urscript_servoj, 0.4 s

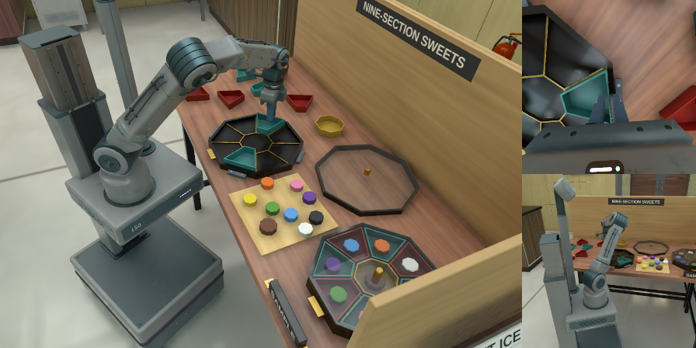R joints -31 37 57 93 -32 68 -104, 243 490 40, -1 0 -100, -33 95 1, 15. Torso joints 325. Base. Camera 914 -368 790, -46 56 -69, 75 66 3
servoj([-0.5376, 0.6467, 0.9901, 1.6309, -0.5643, 1.1790, -1.8170])
rq_move(221)
set_torso([0.325])
set_base([0.000, 0.000, 0.0000])

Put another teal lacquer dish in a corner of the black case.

servoj([-0.5602, 0.6084, 0.9994, 1.5704, -0.5191, 1.2509, -1.7709])
rq_move(198)
set_base([0.000, 0.000, 0.0002])
